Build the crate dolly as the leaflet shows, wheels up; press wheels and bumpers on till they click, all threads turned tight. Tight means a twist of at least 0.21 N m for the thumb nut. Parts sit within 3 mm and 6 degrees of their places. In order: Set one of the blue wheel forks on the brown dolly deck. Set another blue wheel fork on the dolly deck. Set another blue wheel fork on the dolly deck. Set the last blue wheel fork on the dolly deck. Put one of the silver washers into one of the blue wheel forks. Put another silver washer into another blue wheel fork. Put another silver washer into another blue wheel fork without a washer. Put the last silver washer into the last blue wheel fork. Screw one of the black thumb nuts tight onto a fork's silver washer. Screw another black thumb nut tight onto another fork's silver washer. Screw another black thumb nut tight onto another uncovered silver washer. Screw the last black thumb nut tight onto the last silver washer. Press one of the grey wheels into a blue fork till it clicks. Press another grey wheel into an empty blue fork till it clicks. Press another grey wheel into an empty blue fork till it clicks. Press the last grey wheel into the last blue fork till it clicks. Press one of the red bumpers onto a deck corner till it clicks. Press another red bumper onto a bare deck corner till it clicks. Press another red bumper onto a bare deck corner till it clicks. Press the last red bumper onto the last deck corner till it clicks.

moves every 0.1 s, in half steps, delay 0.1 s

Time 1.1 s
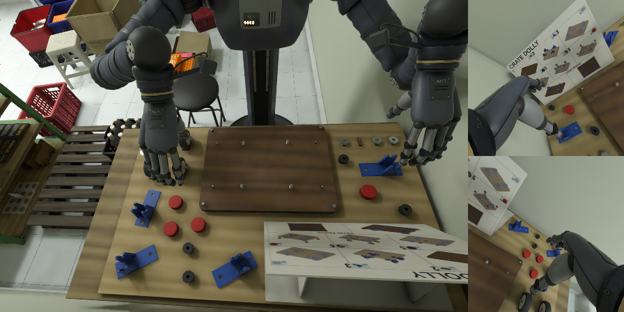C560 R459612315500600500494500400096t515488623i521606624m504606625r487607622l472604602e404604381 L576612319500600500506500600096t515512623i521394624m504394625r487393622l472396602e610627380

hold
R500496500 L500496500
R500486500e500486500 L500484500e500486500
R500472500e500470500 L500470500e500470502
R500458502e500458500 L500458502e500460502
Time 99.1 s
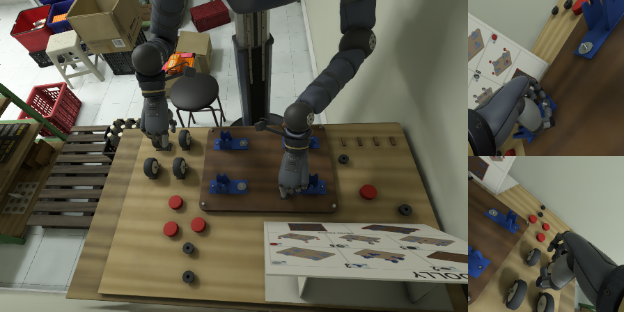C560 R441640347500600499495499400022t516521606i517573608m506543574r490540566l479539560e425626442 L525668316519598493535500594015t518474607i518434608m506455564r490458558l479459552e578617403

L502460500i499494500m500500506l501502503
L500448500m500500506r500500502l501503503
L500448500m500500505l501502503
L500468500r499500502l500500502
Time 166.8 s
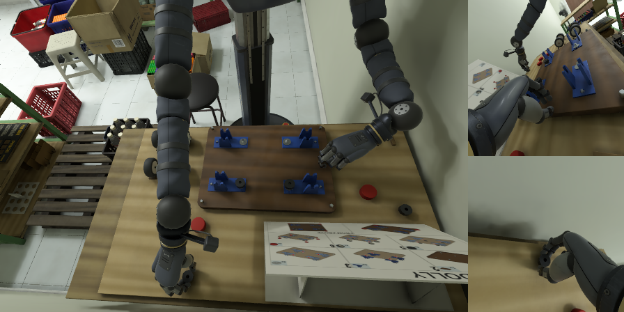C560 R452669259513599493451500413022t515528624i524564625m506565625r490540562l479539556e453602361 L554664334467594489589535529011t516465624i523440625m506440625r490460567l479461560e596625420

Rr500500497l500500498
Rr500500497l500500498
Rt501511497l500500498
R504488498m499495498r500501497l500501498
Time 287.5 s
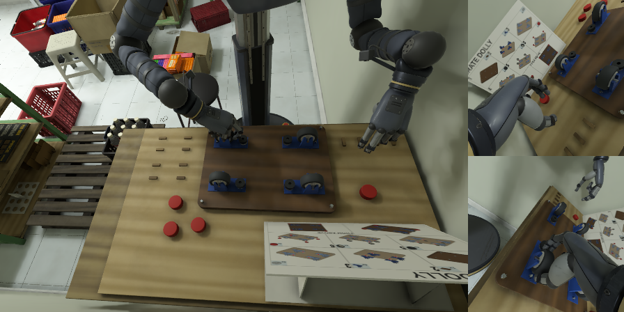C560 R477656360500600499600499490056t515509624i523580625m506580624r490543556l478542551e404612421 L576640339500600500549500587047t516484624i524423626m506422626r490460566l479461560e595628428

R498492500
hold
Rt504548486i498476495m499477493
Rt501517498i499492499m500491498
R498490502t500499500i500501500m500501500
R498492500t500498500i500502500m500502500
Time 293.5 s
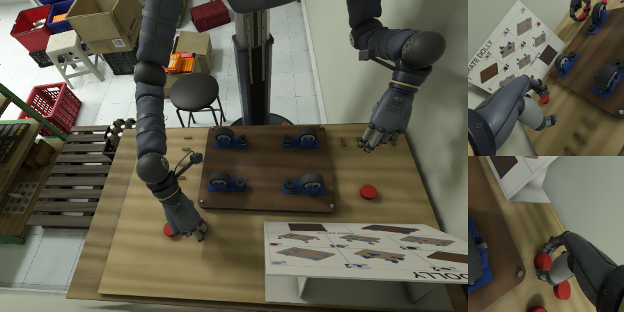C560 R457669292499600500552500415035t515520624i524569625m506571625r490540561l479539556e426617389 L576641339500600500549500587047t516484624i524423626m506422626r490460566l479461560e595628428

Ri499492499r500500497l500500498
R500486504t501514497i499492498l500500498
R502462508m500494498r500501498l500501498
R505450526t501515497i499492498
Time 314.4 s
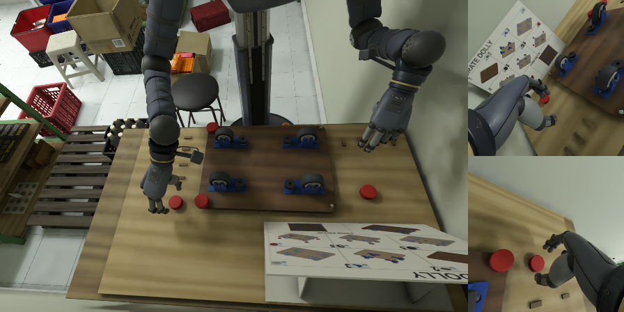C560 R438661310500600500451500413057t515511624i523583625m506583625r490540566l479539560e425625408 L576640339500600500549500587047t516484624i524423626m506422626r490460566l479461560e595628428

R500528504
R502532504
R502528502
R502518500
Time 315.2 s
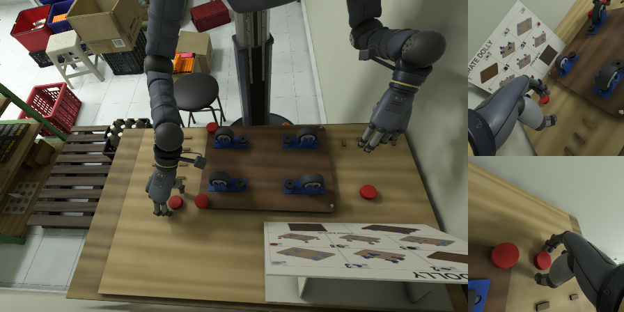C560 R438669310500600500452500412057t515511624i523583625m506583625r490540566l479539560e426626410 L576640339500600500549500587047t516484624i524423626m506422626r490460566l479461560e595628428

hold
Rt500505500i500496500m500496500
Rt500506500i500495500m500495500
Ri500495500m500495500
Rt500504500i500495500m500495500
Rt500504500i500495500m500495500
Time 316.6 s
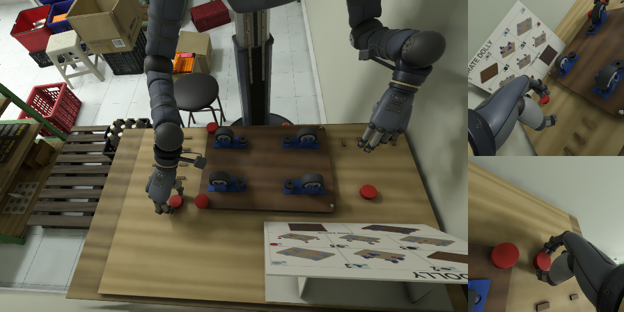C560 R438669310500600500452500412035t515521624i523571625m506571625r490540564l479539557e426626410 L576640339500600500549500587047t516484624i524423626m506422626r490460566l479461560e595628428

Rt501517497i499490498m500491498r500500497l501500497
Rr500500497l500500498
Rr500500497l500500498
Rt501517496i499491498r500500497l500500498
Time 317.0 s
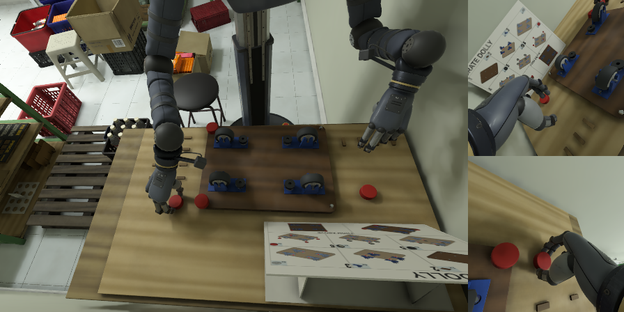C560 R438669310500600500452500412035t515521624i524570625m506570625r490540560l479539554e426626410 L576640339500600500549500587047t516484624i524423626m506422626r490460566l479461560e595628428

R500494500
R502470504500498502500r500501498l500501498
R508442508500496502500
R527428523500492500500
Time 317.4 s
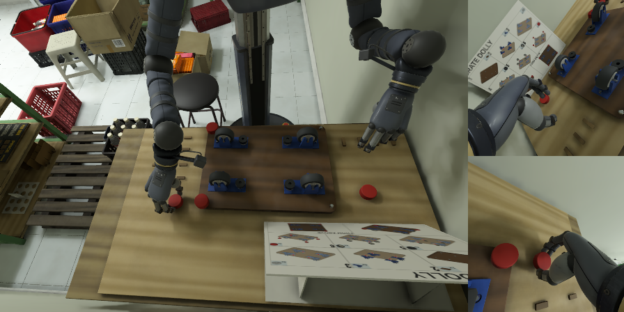C560 R438662311499600500453500412035t515521624i524570625m506570625r491541557l479540552e425625409 L576640339500600500549500587047t516484624i524423626m506422626r490460566l479461560e595628428

R546424538500486500500r499501499l500501499
R558432550500482500500
R569444557500478500500e489498515
R577454561502474500500t502517496r500501499
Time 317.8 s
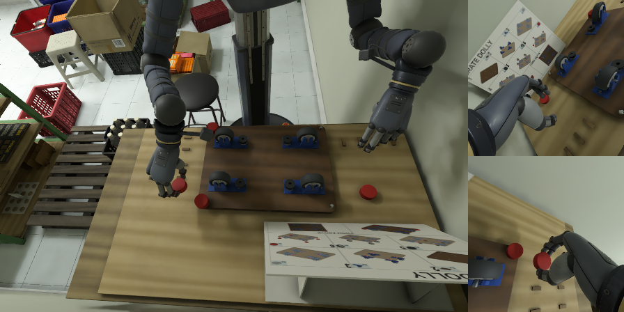C560 R451647321499600499465499406035t515521624i524570625m506570625r490542557l478541551e423625412 L576640339500600500549500587047t516484624i524423626m506422626r490460566l479461560e595628428

R581462561502474500500
R585470560502474498500
R587474560502472498500
R589478558502470500500
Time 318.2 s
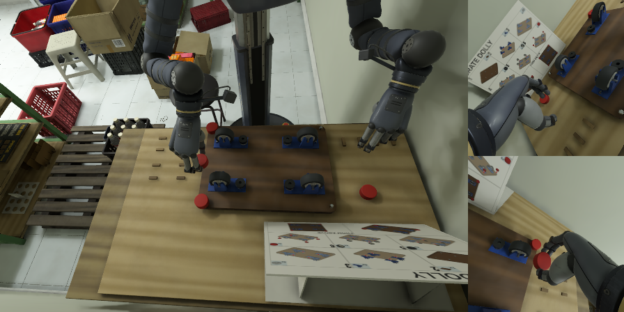C560 R469640335500600500485500401035t515521624i524570625m506570625r490542556l478541551e425626414 L576640339500600500549500587047t516484624i524423626m506422626r490460566l479461560e595628428

R591482556500470500500
R590486554500472500500
R592488552502470498500e531510487
R594492550502468498500e535510484
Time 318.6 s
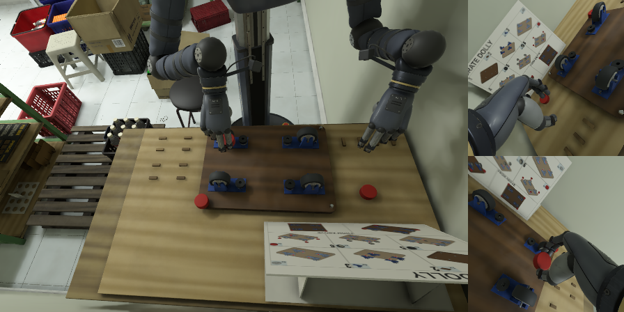C560 R489637347499600500507500400035t515521624i524570625m506570625r490542556l478541551e431629413 L576640339500600500549500587047t516484624i524423626m506422626r490460566l479461560e595628428

R596496548500468500500e543512484
R598500544500468500500e549514484
R600502542500468498500e551512484
R600506538502468498500
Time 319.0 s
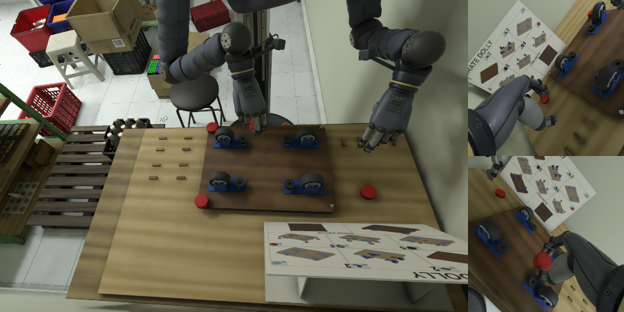C560 R511636357499600499531500405035t515521624i524570625m506570625r490542556l478541551e441631409 L576640339500600500549500587047t516484624i524423626m506422626r490460566l479461560e595628428

R600510534502468500500
R601516530500466500500
R601522528500466498500e541498470
R599530524500466498500e532490459
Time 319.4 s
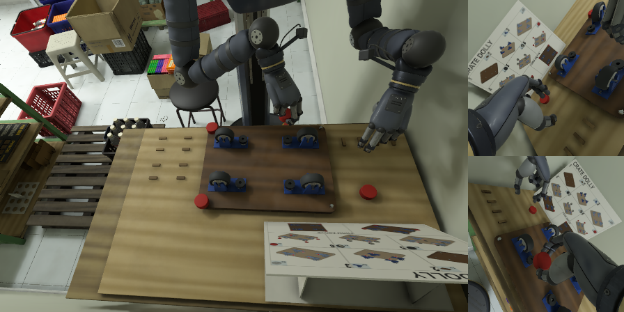C560 R533640364499600499555500416035t515521624i524570625m506570625r490542556l478541551e453632404 L576640339500600500549500587047t516484624i524423626m506422626r490460566l479461560e595628428

R595540518500468498500e537492468
R587552512502472498500e535498484
R576562509502474498500
R552568506500482498500
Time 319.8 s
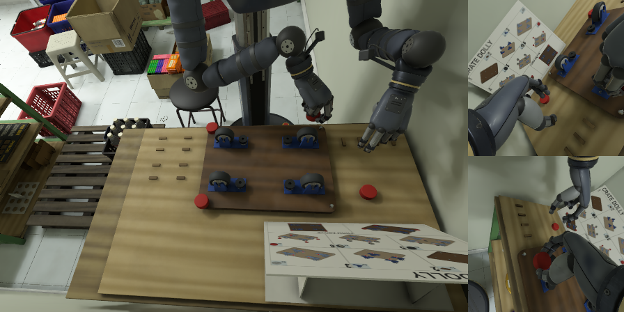C560 R551649367499600500570500429034t515521624i524570625m506570625r490542556l478541551e461631399 L576640339500600500549500587047t516484624i524423626m506422626r490460566l479461560e595628428

R528564503500490498500
R510540500
hold
hold
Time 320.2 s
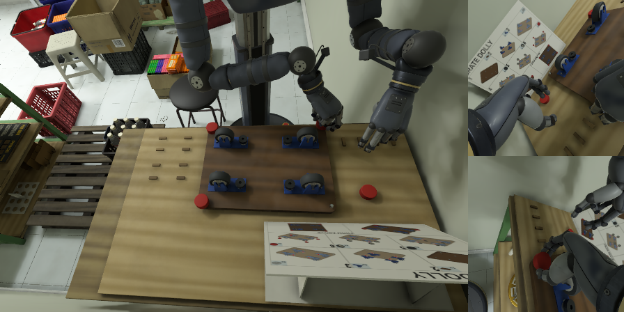C560 R557660368500600500575500434034t515521624i524570625m506570625r490542556l478541551e462632401 L576640339500600500549500587047t516484624i524423626m506422626r490460566l479461560e595628428

hold
hold
R498502500
R496504498
R498508498
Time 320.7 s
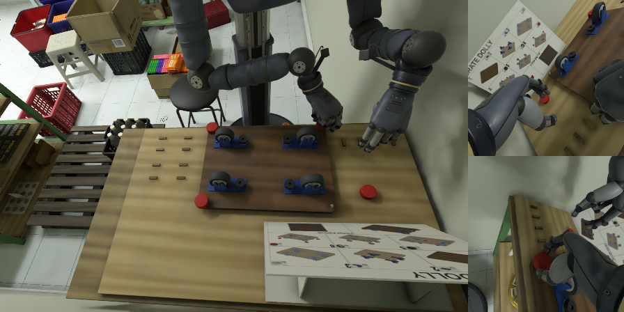C560 R556660367500600500575500434034t515521624i524570625m506570625r490542556l478541551e461632401 L576640339500600500549500587047t516484624i524423626m506422626r490460566l479461560e595628428

R500510498
R500510500
R498510502
R498512500
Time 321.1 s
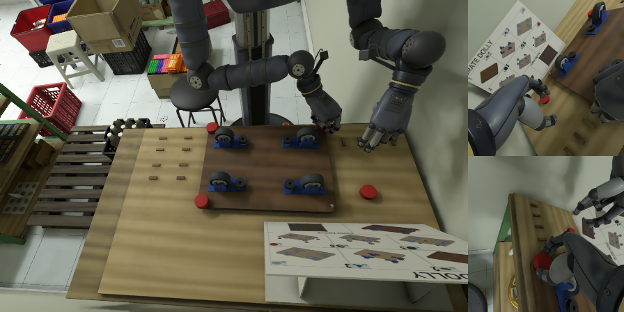C560 R556662367500600500575500434034t515521624i524570625m506570625r490542556l478541551e461632401 L576640339500600500549500587047t516484624i524423626m506422626r490460566l479461560e595628428

R500512500
R500508500
R500504500
hold
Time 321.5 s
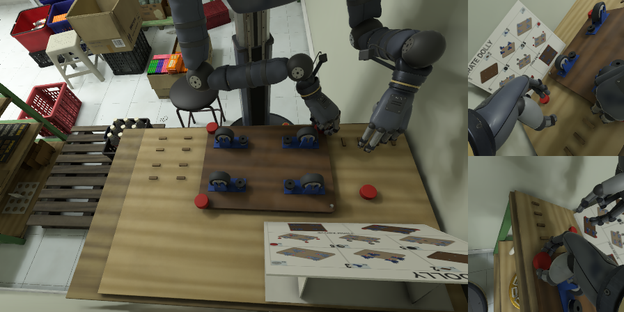C560 R556664367500600500575500434034t515521624i524570625m506570625r490542556l478541551e461632402 L576640339500600500549500587047t516484624i524423626m506422626r490460566l479461560e595628428

hold
R500500500t502514498i499493499m500494498r500501500
R500498500t501505499i500497499m500498499
R500496500t500499500i500501500m500501500r500499500
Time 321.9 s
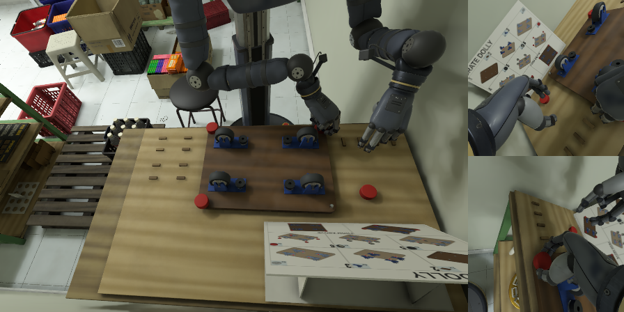C560 R556664367500600500575500434035t515520624i524571625m506571625r490543556l478541551e461632402 L576640339500600500549500587047t516484624i524423626m506422626r490460566l479461560e595628428

R500494500t500498500i500502500m500502500r500499500
R500482502t500498500i500503500m500503500
R500470504t500497500i500504500m500504500
R500478502t500495500i500506500m500506500r500498502l501498502
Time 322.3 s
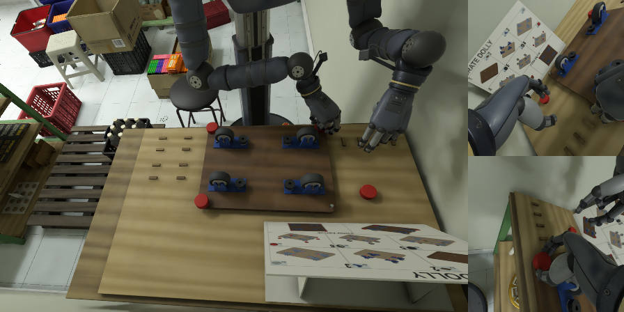C560 R556660368500600500575500434041t515518624i524574625m506574625r490542556l478541551e461632401 L576640339500600500549500587047t516484624i524423626m506422626r490460566l479461560e595628428

Rt500497500r500499506l501498505
Rr500500505l500498505
Rr500500503
Rt500505500i500496500m500495500r500499505l500500504
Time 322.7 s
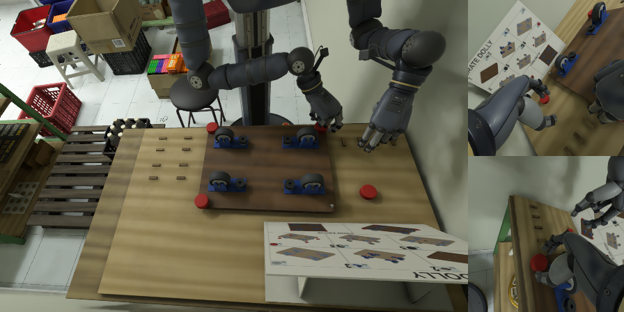C560 R556660368500600500575500434049t515515624i524579625m506579625r490541561l478539556e461632401 L576640339500600500549500587047t516484624i524423626m506422626r490460566l479461560e595628428

Rt500513500i500488500m500488500
Ri500488500m500488500
Rt500511500i500488500m500489500
Rt500503500i500494500m500494500
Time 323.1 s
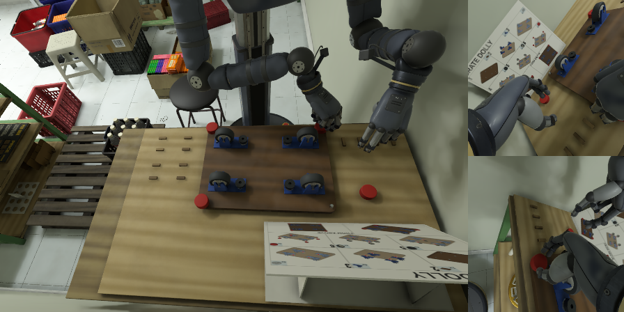C560 R556660368500600500575500434023t515527624i524566626m506566626r490540566l478539559e461632401 L576640339500600500549500587047t516484624i524423626m506422626r490460566l479461560e595628428

Rt500503500i499496500m500496500
Rt500499500
Rt501510497i499494498m500495497r500501499l501500499
Rt500503500i500499500m500500499r500501500l501500500
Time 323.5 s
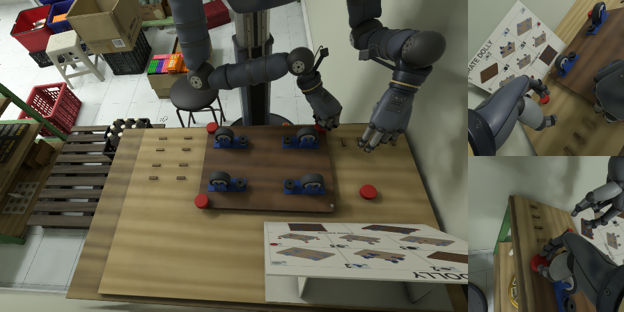C560 R556660368500600500575500434017t515529624i523562625m506562625r490540566l478539559e461632401 L576640339500600500549500587047t516484624i524423626m506422626r490460566l479461560e595628428

R500512500t501508498i500496499m500497499r500500499
R500522500t501514495i499493498m500493498r500500497l500500498
R500524502t499497501i500503500m500502501r500500501l500500501
R498530502i501506502l500500501
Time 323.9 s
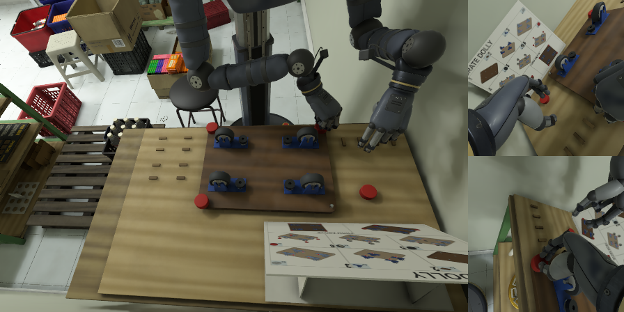C560 R557661368501600499575498434000t516542621i523555623m506556623r490540564l479539558e461632402 L576640339500600500549500587047t516484624i524423626m506422626r490460566l479461560e595628428

R494536502t499489504i501509503
R494542502t499487504i502510503m501507503
Rt499485505i502511504m501507504
R494540502t499483505i503513504m501508504
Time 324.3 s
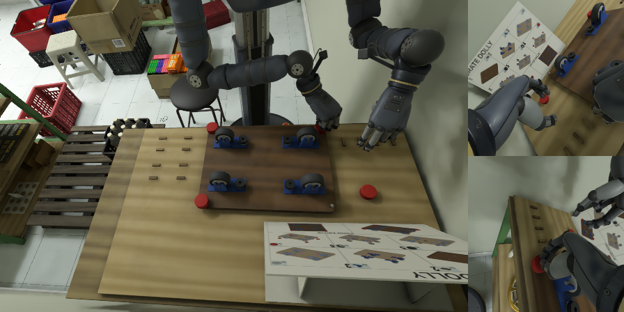C560 R557661368503600498575497434000t516542621i522555623m506558623r490540566l479539559e461632402 L575640339500600500549500587047t516484624i524423626m506422626r490460566l479461560e595628428

R494522502t499480505i503514504
R494504502t499478505i503515504m500509504
R496496500t498478505i503514504m500509504
R498492500t499484502
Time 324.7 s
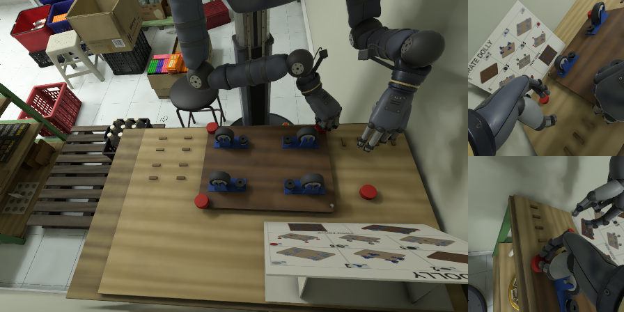C560 R556661368501600500575499434022t515528625i525567627m506563626r490540566l479539559e461632402 L576641339500600500549500587047t516484624i524423626m506422626r490460566l479461560e595628428

R498490500t500503500i499495499
Rt501511498i498491498m500499499
Rt501511498m500495498
Rt500507499m500495498
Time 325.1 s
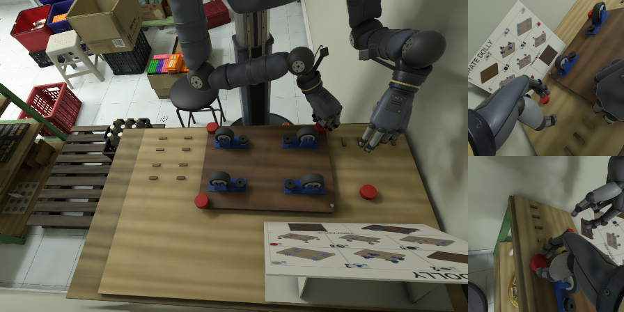C560 R556659368500600500575500434020t515529625i524563626m506565627r490540566l479539559e462632401 L576640339500600500549500587047t516484624i524423626m506422626r490460566l479461560e595628428

Rt500503499
hold
R500484500e502496490 L501498488500498500500t499505501i500495500m500495500
R500456500e507492482 L503492468500494500500e505488474
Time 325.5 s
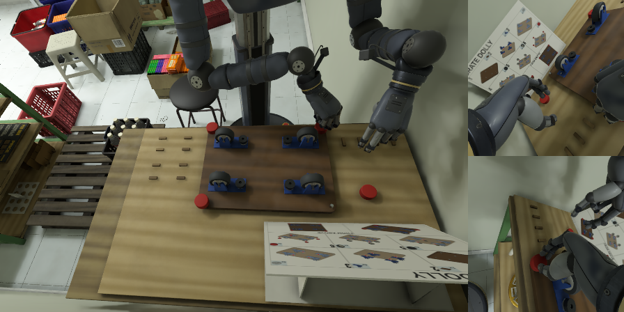C560 R556658368500600500575500434015t515532624i524562626m506563626r490540566l479539559e462632401 L576640338500600500548500588049t515485624i524422626m506421626r490460566l479461560e595628427

R488436497500502500500 L506496446500492500500t500504500e516476459
R470430493500506500500 L511508429500490500500e512474451
R443442488500512500500 L511524423500488500500e510474454
R415462486502520500500 L507538426498488500500e508474458
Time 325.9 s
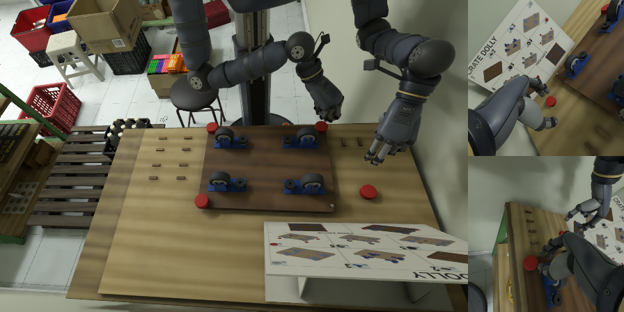C560 R552645367501600499573499431015t515532624i524562626m506562626r490540566l479539559e460630398 L578641326500600501543500590056t515489624i524418626m506418626r490460566l479461560e597622417

R399478484502524500500 L505552436498490498500e505478468
R397486482500522502500 L504564452498492500500e505484478
R397492482500522502500 L505568468498494500500e500494490
R397494482500524500500 L503564484e498500498
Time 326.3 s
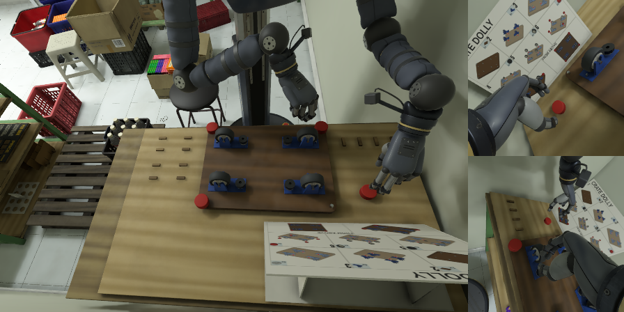C560 R530640363500600500560500420015t515532624i524562626m506562626r490540566l479539559e444630401 L579653313500600501536499593057t515489624i524418626m506417626r490460566l479461560e598618412

R397494482500524500500 L500546494498498500500e500500502
R397494482500524502500 L500520500
R397496482500524502500
R397496482500522502500
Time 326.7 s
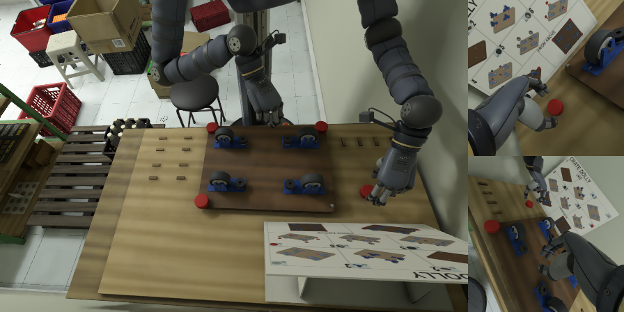C560 R504639358500600500542500409015t515532624i524562626m506562626r490540566l479539559e426625408 L579661311500600500535500594057t515489624i524418626m506417626r490460566l479461560e598618412

R397498482500522500500
R397498482500524500500
R397498482500524502500
R397500482500524502500
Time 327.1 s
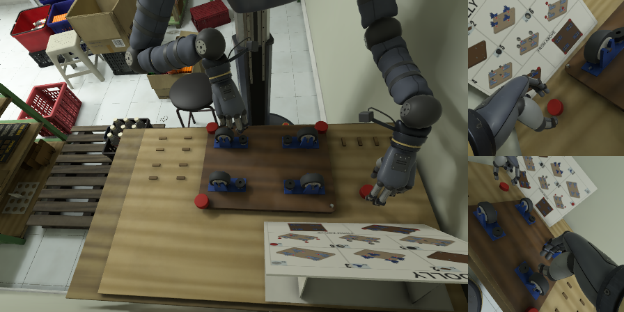C560 R484638355501600500528500404015t515532624i524562626m506562626r490540566l479539559e408615417 L579661311500600500535500594057t515489624i524418626m506417626r490460566l479461560e598618412

R397500482500524500500
R397502482500524500500
R399502482500522502500
R399504480500522502500
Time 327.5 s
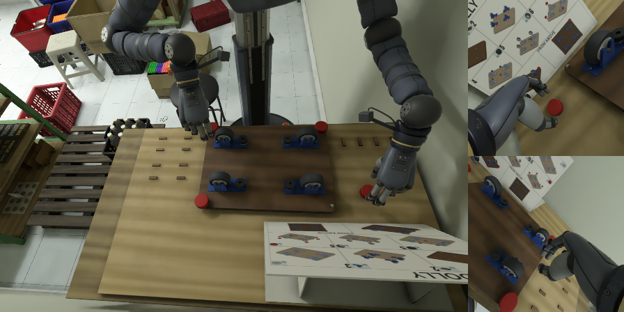C560 R461639351501600500510500401015t515532624i524562626m506562626r490540566l479539559e395602427 L579661311500600500535500594057t515489624i524418626m506417626r490460566l479461560e598618412

R407506482498522500500
R421508487498518500500
R448506492500512502500
R478502495500506502500
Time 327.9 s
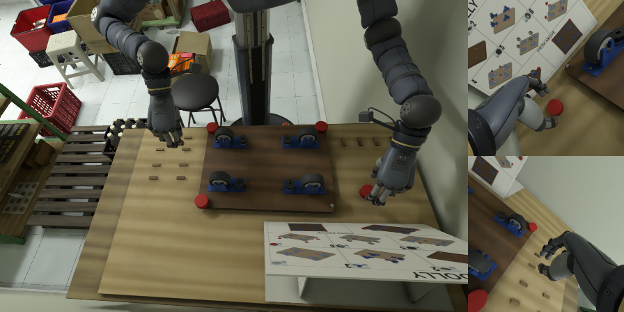C560 R442640347501600500496500400015t515532624i524562626m506562626r490540566l479539559e393597436 L579661311500600500535500594057t515489624i524418626m506417626r490460566l479461560e598618412

hold
R500500500
hold
hold
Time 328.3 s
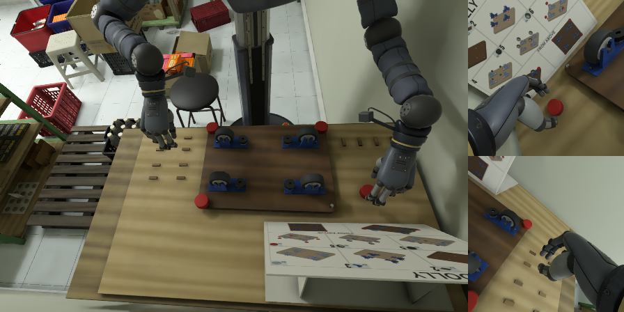C560 R441640347500600500494500400015t515532624i524562626m506562626r490540566l479539559e393598436 L579661311500600500535500594057t515489624i524418626m506417626r490460566l479461560e598618412

hold
hold
L502498502
L502498504
hold
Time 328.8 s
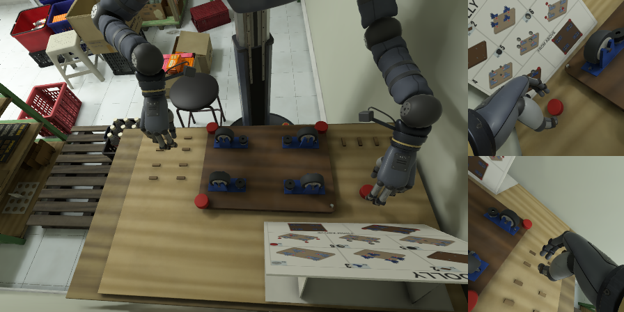C560 R441640347500600500494500400015t515532624i524562626m506562626r490540566l479539559e393598436 L579661312500600500535500594057t515489624i524418626m506417626r490460566l479461560e598618412

hold
hold
L500514498
L500530496
L498532496
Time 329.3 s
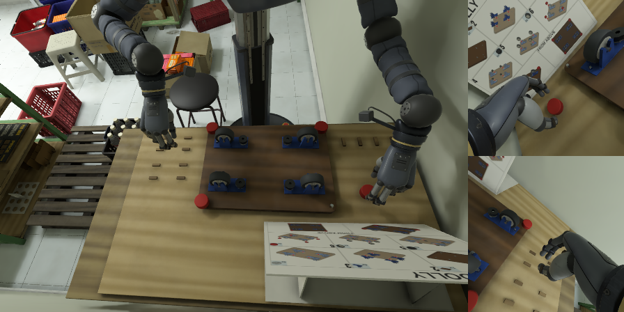C560 R441640347500600500494500400015t515532624i524562626m506562626r490540566l479539559e393598436 L579664311500600500535500594057t515489624i524418626m506417626r490460566l479461560e598619412

L498526498
L500518500
L500512502e508498500
hold
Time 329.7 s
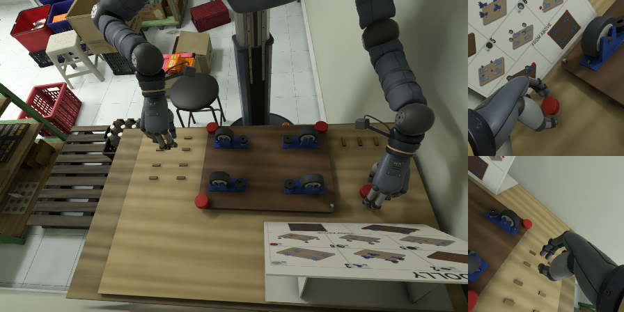C560 R441640347500600500494500400015t515532624i524562626m506562626r490540566l479539559e393598436 L579668311500600500535500594057t515489624i524418626m506417626r490460566l479461560e597619412

hold
hold
L500500500t500495500i500504500m500505500
Lt500494500i500505500
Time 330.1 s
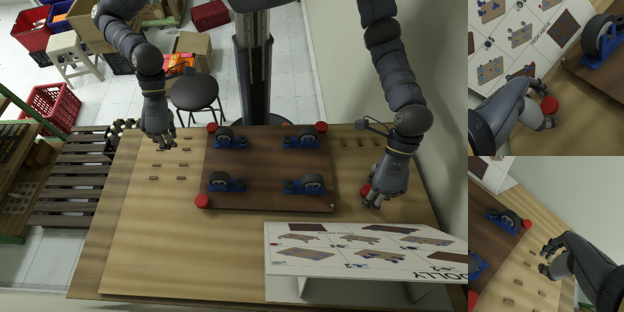C560 R441640347500600500494500400015t515532624i524562626m506562626r490540566l479539559e393598436 L579669311500600500535500594052t515487624i524420626m506420626r490460566l479461560e598618412

Lt500494500i500505500m500506500
Lt500496500i500505500m500506500
Lt500496500i500506500m500506500
Lt500496500i500506500m500506500
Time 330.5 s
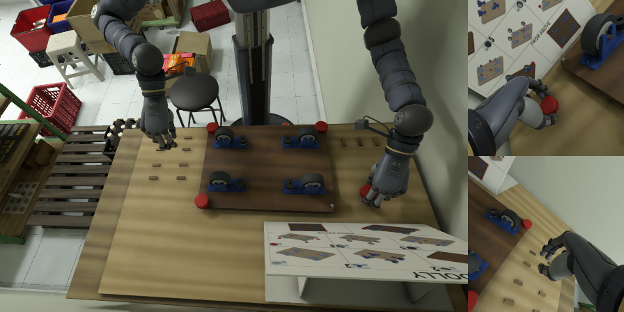C560 R441640347500600500494500400015t515532624i524562626m506562626r490540566l479539559e393598436 L579669311500600500535500594039t515481624i524427626m506427626r490460566l479461560e598619412

Lt500496500i500506500m500506500
Lt500501500i500506500m500501500
Lt500496499i499502499m500502498
Lt500488498i499504499m500505498r500500498l500500498
